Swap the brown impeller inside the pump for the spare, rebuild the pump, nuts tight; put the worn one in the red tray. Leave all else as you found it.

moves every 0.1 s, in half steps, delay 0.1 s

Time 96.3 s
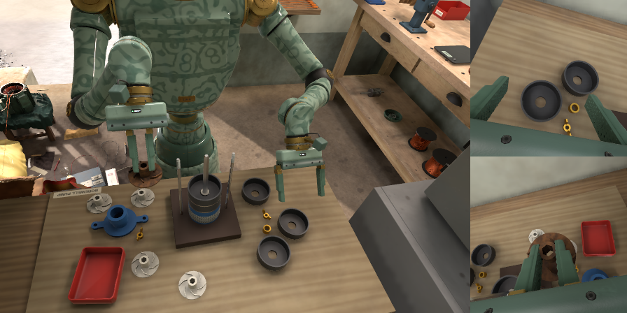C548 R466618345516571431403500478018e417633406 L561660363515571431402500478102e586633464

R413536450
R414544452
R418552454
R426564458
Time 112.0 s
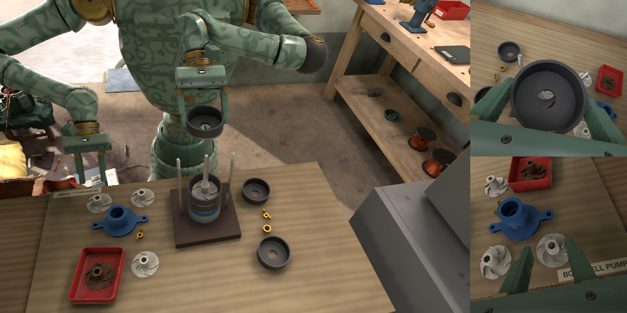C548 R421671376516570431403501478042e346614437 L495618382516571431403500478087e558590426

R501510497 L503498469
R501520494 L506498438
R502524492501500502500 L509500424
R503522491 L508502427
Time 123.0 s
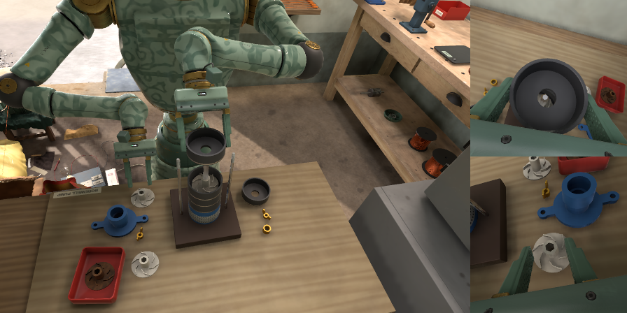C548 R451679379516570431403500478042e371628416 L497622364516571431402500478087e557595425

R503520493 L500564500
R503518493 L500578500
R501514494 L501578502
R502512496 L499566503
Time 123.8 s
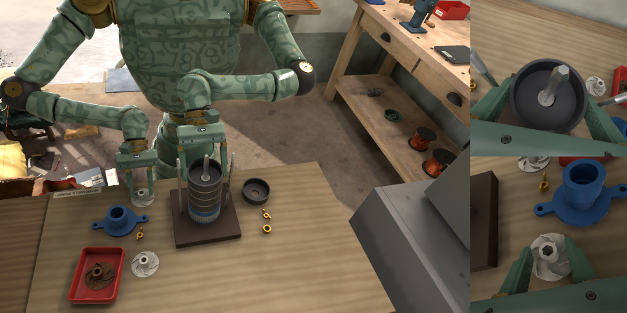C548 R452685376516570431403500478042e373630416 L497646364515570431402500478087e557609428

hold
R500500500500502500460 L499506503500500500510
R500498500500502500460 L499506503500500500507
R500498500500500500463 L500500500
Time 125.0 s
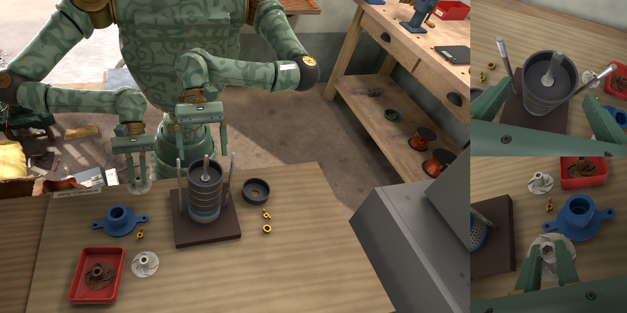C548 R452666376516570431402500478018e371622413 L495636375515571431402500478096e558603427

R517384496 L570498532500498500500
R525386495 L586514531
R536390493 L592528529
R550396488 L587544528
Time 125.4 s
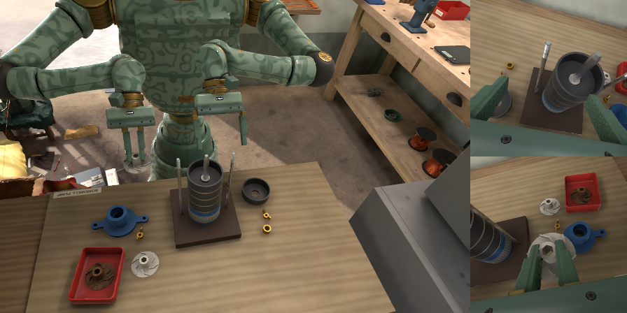C548 R456639375516570431402500478018e378609403 L511635382515570431402500478102e576605437

R564404483 L580560528
R576418480 L567572524
R589432478 L556582522
R600450476 L542588520
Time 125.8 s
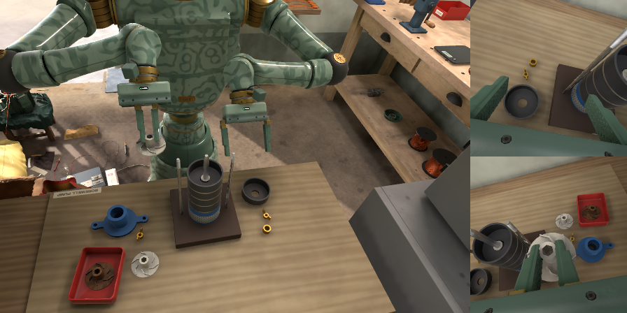C548 R470620371515571431402500479018e396596395 L527649388516571431403500478102e588613452

R606468474 L533594516
R601484475499500498500 L522590511
R592494476 L516580509
R568500483 L509556506
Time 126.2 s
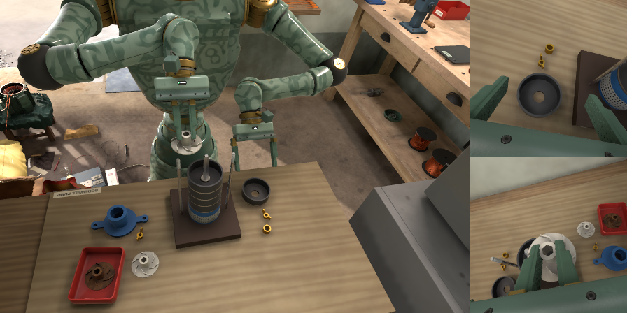C548 R492614366514571431402499479018e417593393 L534669391516570431402500478102e591621460

R532502493 L502524503
hold
R496500501 L498498501
hold
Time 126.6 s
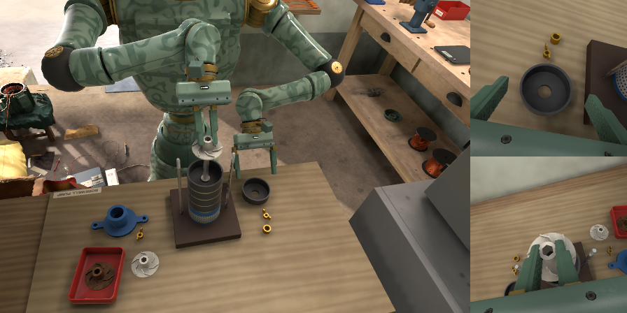C548 R498614364515570430402500479018e421593393 L534674392516570431402500478102e591622461

hold
hold
L500498500
hold
hold
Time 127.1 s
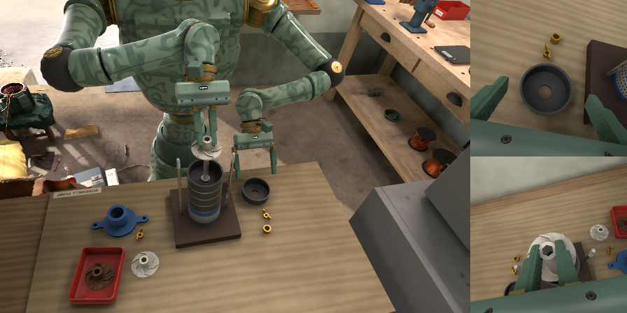C548 R498614364515570431402500479018e420594393 L534674392516570431402500478102e591622461

R500516500 L503510493
R500534500 L504524488
R498542501 L503532486
R499546503 L501532487
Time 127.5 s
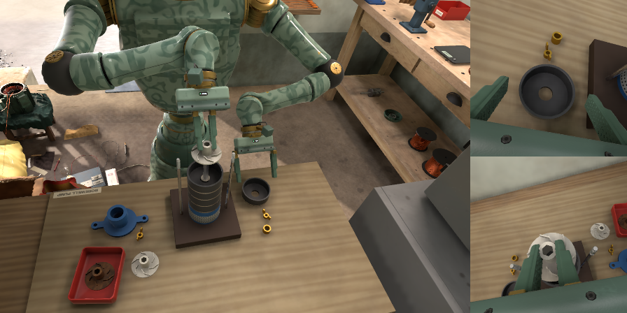C548 R498620364515570431402500479018e420597394 L535679389516570431402500478102e590624461

R499562503502502499500 L501530487
R500578500 L504530488
R500578500 L504528488501500502500
R500564500 L500522490
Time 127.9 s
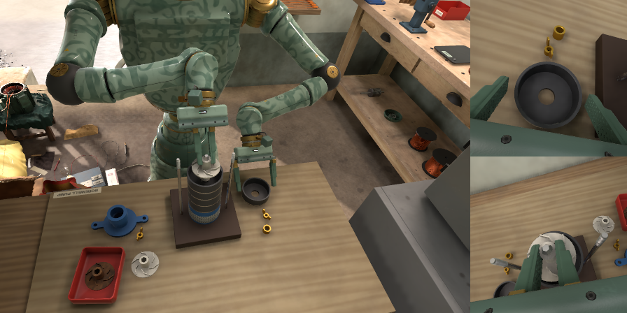C548 R498634364515570431402501480018e419606395 L536685387516571431402500478102e588626460

R501548502 L500516493
R501534502 L502514496
R501520502 L503508498
hold
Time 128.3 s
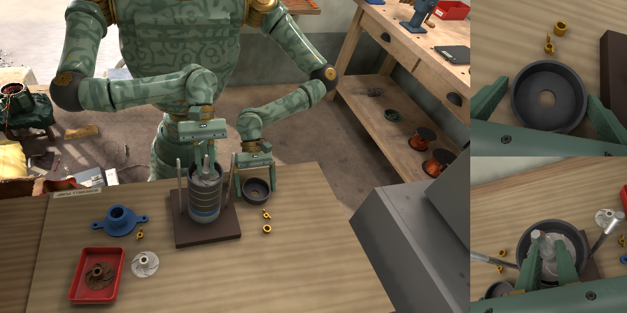C548 R498640364515570430402500480018e419609395 L536688385515571431402500478102e587627459

hold
R500508500503498501524 L500500500500500500460
L500500500500500500460
R500504500500500500500 L500498500500500500460
L500498500500500500490
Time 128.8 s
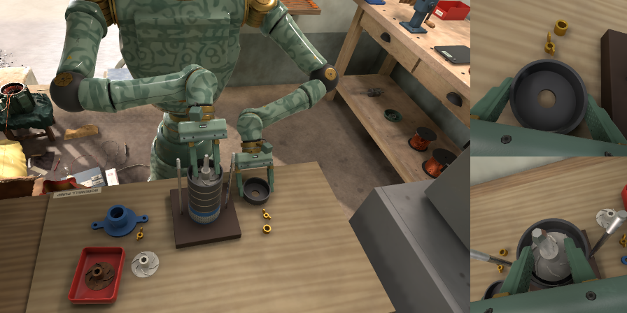C548 R499641364515570431402500479042e419610395 L536688385515571431402500478087e587627460

R495502503 L499494498500500500490
R492484520 L498472501500500500490
R488464539 L498444501
R482448548 L498420504e514464493
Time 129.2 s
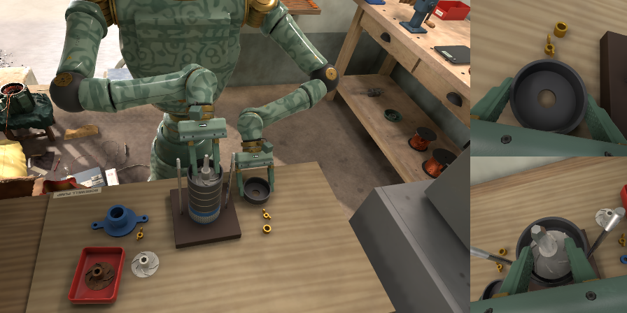C548 R498640366515570431402500479042e418609395 L536686385515571431402500478087e588626459

R471448543e487472495 L498406501e515458490
R448462523e461480495 L498400501e513456491
R425478503e431490498 L496394501499500498500e511454488
R406498482 L489390502
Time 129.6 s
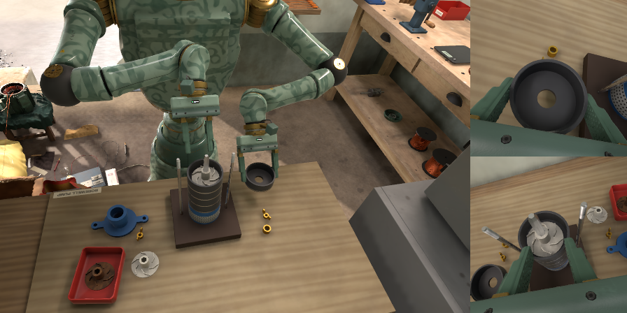C548 R492630374515570431402501479042e414604394 L536667385515571431402499478087e591618458

R400512466 L486390500
R406530450 L477392499
R420548438 L470394499
R440564432 L457400498
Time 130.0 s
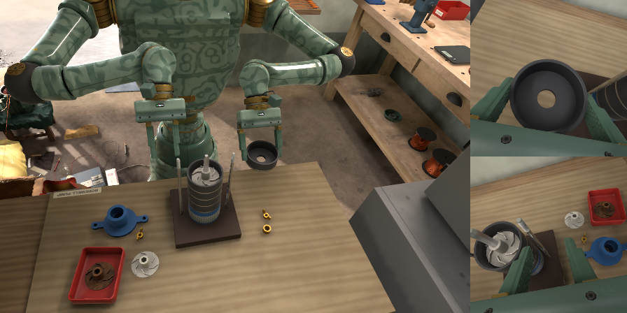C548 R472633367515571431402501479042e393608397 L533644385515571431402500478087e591607453

R459572429 L443406495
R474578426500498500500 L428418493
R486582425 L415432492
R497584427 L405454492
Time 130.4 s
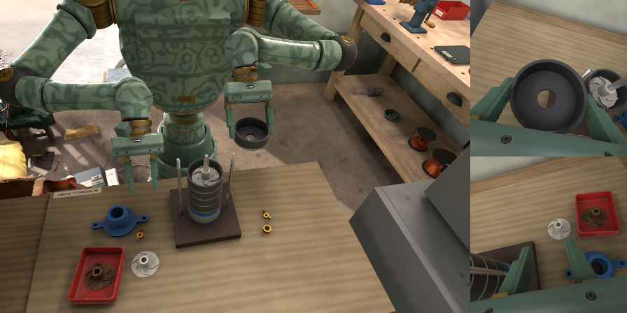C548 R461650350515571431402500478042e383617403 L519623384516571431403500478087e579591438

R505584429 L401470492
R511578434 L408484492
R515566447 L422494492
R511538471 L454500497
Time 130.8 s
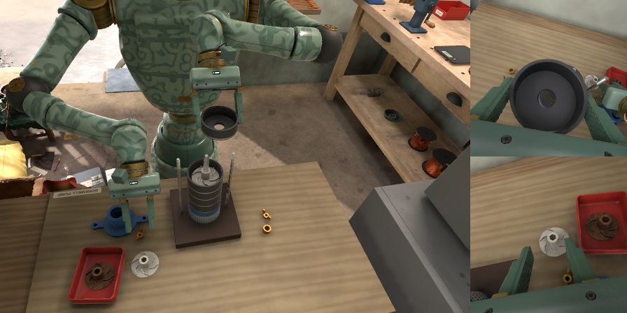C548 R462668335515571432402500478042e389623403 L499618382516571431403500477087e561582428

R506512491
hold
hold
hold
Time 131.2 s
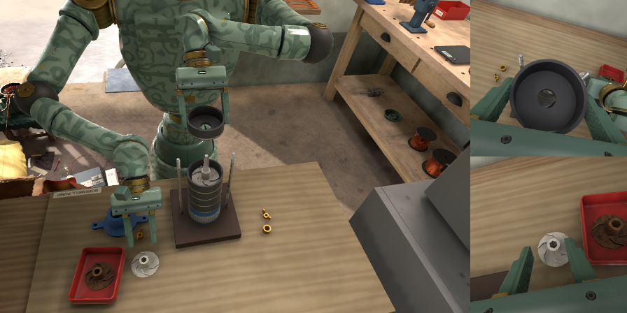C548 R463671333516571431402500478042e391623403 L496618382516571431403500478087e560582427

hold
R501510497 L503498472
R499520491 L505498443
R497528488 L507500425
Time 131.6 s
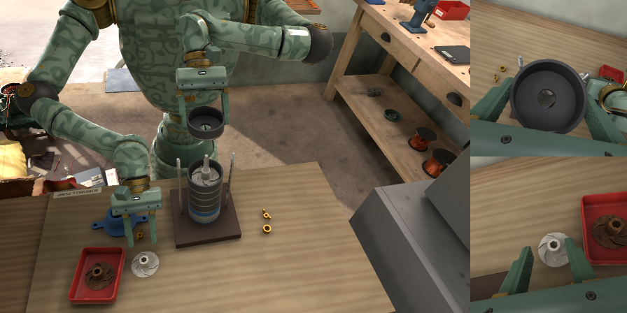C548 R463672332516571431402500478042e391623403 L496618380516571431403500478087e559583427

R498526489 L508502427
R500526490 L506514448
R502526489 L504528473497502499500
R502526489 L500542490
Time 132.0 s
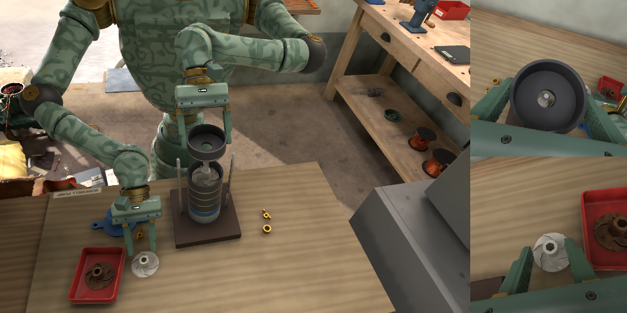C548 R463679329516571431402500478042e394626404 L497620365516571431403500478087e557592426

R503524491 L501548497
R501520494 L498558501
R499514496 L498564501
R502512496 L498552501
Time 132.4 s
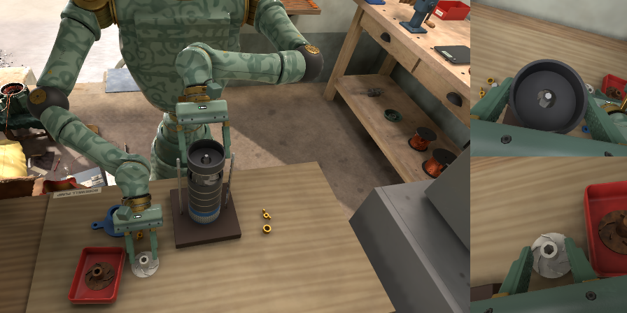C548 R463684327516571431402500478042e396627404 L497632364516570431402500478087e557599426

R502510496 L501534502
L501516502
hold
hold
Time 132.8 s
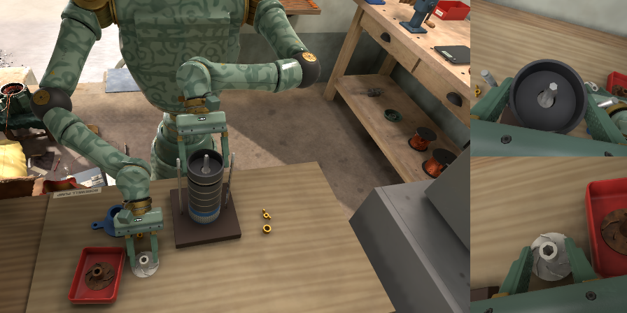C548 R463685327516571431402500478042e397628404 L497637364516569429402500478087e557601426

R499502498500500500460 L498514501504500502510
R500500500500500500460 L498514501504500502507
R500500500500500500472
L500502500
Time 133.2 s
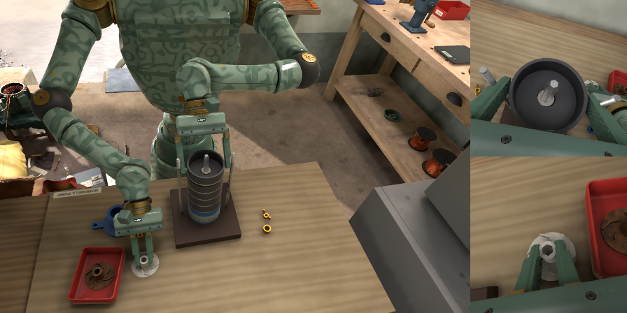C548 R464685327516571431402500478018e397628404 L497638364516570431402500478094e557602426

R500484500 L498488511e501500502
R500458500 L495470528
R500430500 L491456544
R497412499 L491448554
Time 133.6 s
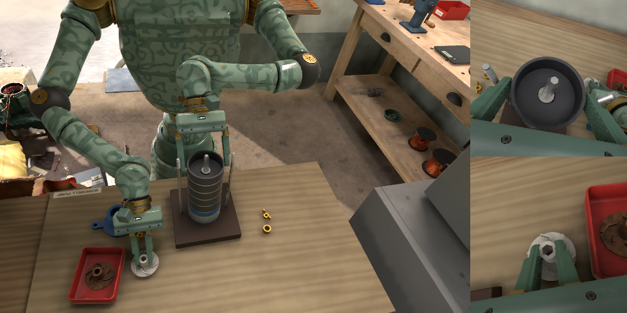C548 R463680326516571431402500478018e395625403 L496635368515570431402500478094e558600426

R496400498 L501450552500500500460
R495392496 L519462543500500500460
R499390498 L546482532502498499460
R503388501 L573498523502498499481
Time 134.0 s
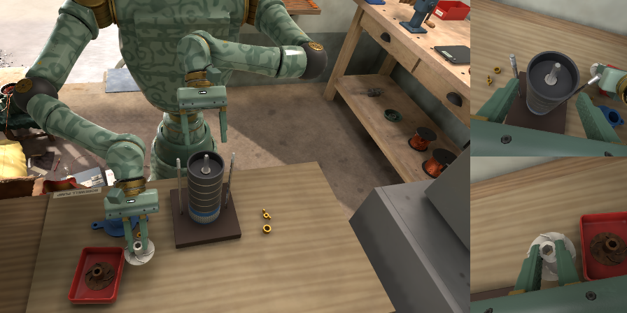C548 R462658326516571431402501478018e391615400 L498626377515570430402500479054e563593428

R508388509 L591516513
R516390516 L595532505
R524396525 L589550495
R534402535 L579562485
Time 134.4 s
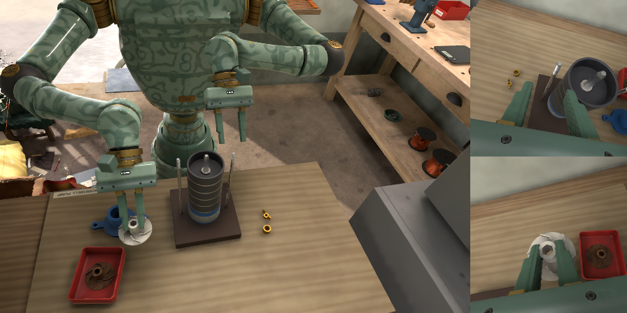C548 R465635328516571431402500478018e392605397 L517631379515571431402500478042e580600440

R544414547 L568570476
R555426560 L557576471
R563444568 L550582466
R569460577 L545586463
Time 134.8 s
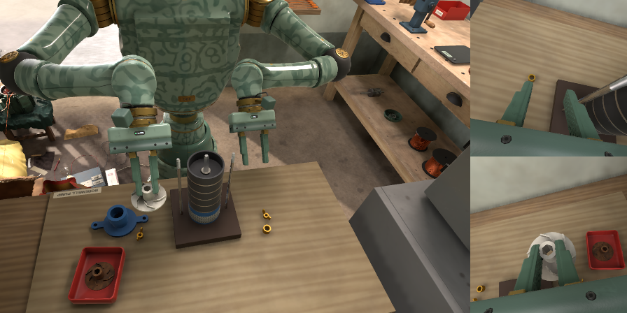C548 R475617339516571431402500478018e400597394 L531646374516571431402500478042e586610448

R573476579 L538586460
R575488582 L532588459
R572496577 L525584459499500503500
R564504570 L520574462
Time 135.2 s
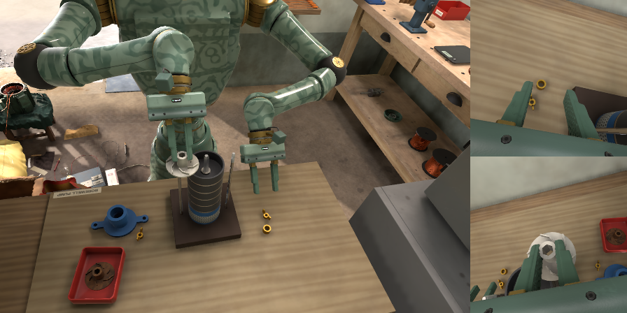C548 R488613353516570431402500478018e410592393 L538663366516571431402501478042e586615450

R544506550500498500500 L511550473
R520502525 L502524489
hold
hold
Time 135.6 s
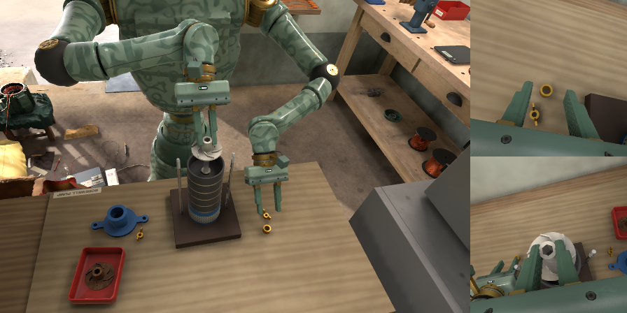C548 R498614364516570431403500478018e419590393 L542675361515571431402500478042e583620450

hold
hold
hold
L497498499
hold
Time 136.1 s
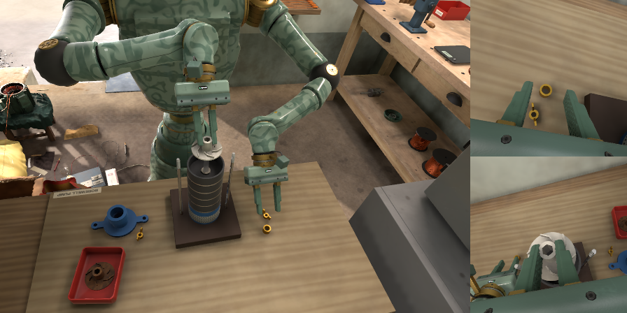C548 R498614364516570431403500478018e419590393 L541675361515571431402500478042e583620450

hold
hold
R499518503 L501516494
R499536503500502500500 L501532487
R500546500 L502542482
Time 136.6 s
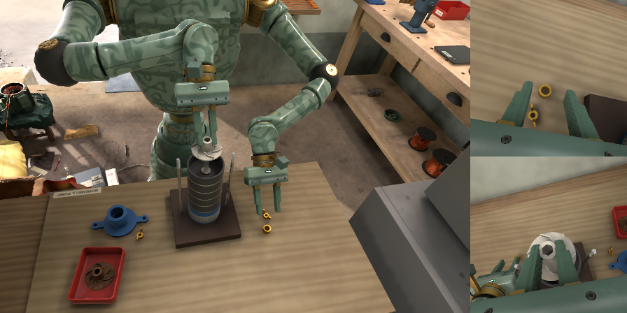C548 R498617364516571431403500478018e419592393 L541677360515571431402500478042e582621449

R500550500 L505540482
R498554501 L504536485
R500562500 L503534486
R500552500 L501528487
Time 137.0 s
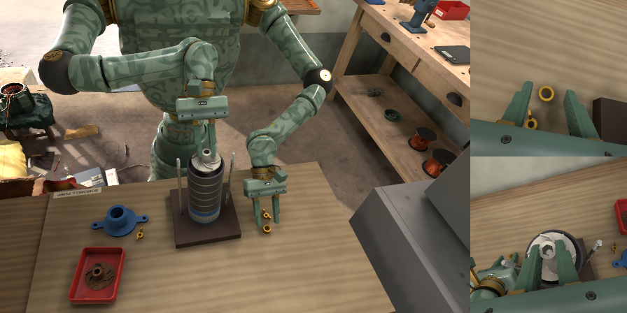C548 R498627364516570430402501478018e418599394 L542686356515571431402500478042e578625447

R501538502 L502520492
R501520502 L502508496
hold
L500500500
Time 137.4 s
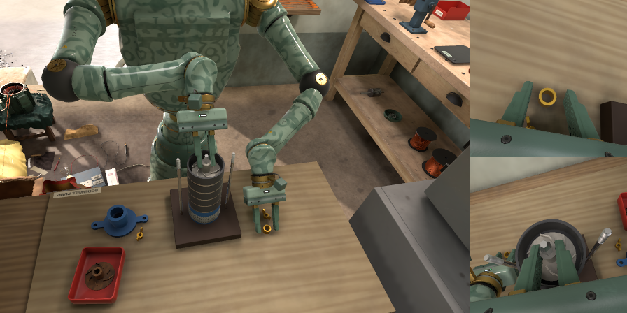C548 R498633364516570430402500478018e418601394 L542689354515571431402500478042e576626447

R500508500503500501524 L500500500500500500460
L500500500500500500460
R500506500 L500500500500500500473
hold
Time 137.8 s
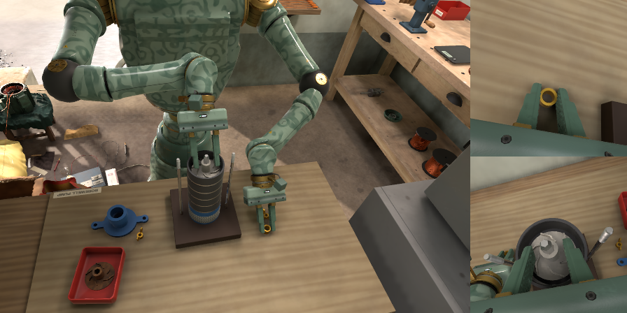C548 R499633364516570431402500478042e418601394 L543690355515571431402500478021e576626447

R497500502 L498494501
R493484519 L498474501
R489466537 L498446501
R483452546 L503424505
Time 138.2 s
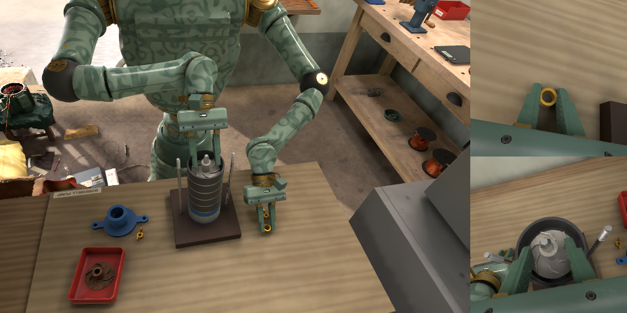C548 R498631367516571431402500478042e418599394 L542686354515571431402500478021e578623447

R474454544500500500530 L507412510
R459470528 L509402513
R440490507 L511398517
R417510491501500502500 L508394519
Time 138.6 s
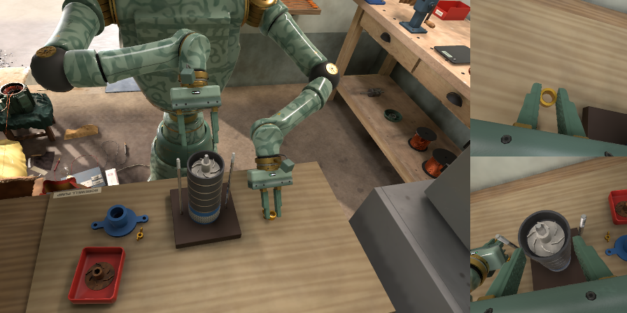C548 R491624374516570431402501478072e411593393 L544667356515571431402500478021e585615449

R403522481 L502394521
R399534479 L491396518
R402544477 L478398517
R409554477 L464404517
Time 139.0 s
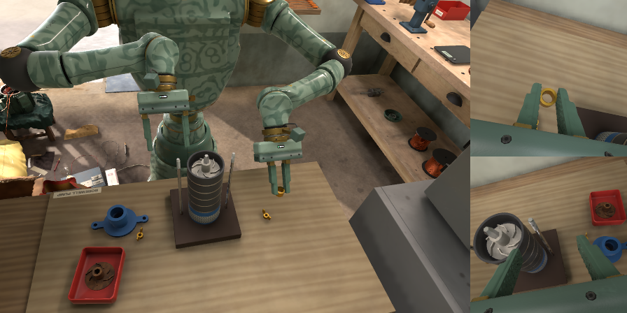C548 R471630370516571431402500478072e388600397 L544644360515570431402499478021e588605448

R415562478 L448410516
R421570479 L432420514
R428576479 L420434511501500497500
R435584479 L409446508
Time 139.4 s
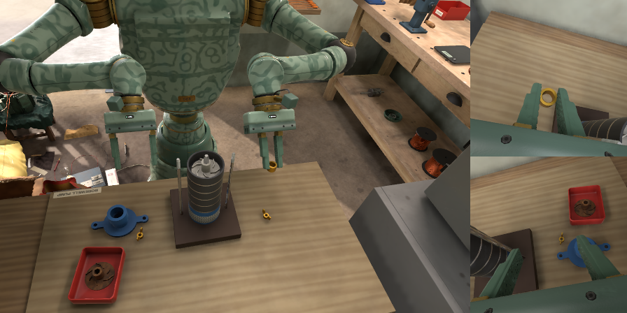C548 R453644365516571431402500478072e370608408 L532626363515571431402500478021e582595440

R443586480 L402460506500500500500
R454580483 L399472504
R465570487 L397480502
R481538493497500499500 L407488502
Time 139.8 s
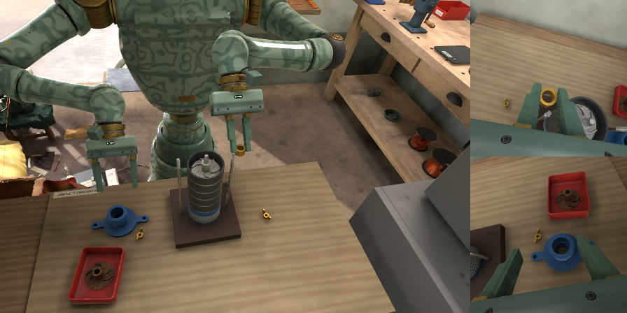C548 R441662361515571431402500478072e363613415 L510619364516571431402500478021e566588430

R494512499 L422494502
R501500502500500500500 L455496501
L484498501
hold
